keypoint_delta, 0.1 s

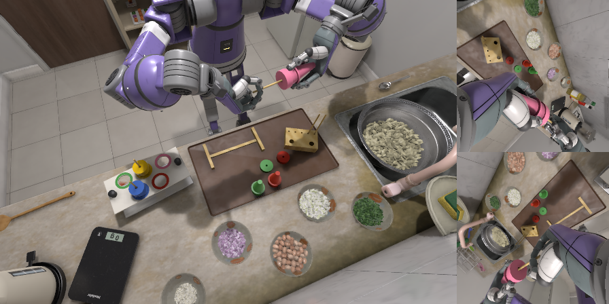R 78 458 396, 85 11 51, -1 98 -21, 0, tips 17 37 106, 19 53 109, 6 45 63, -10 43 55. L 156 456 437, -87 10 -48, -24 -94 25, 32, tips 14 -22 124, 23 -69 125, 5 -70 125, -10 -43 56. Base. Camera 855, -2 90 44, 100 2 0

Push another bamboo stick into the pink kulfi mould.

R501500501500500500500500501t504522485i505480483m500500500r500500500 L485500492503514496496486503t505459484i498520493m500520491 B500500500
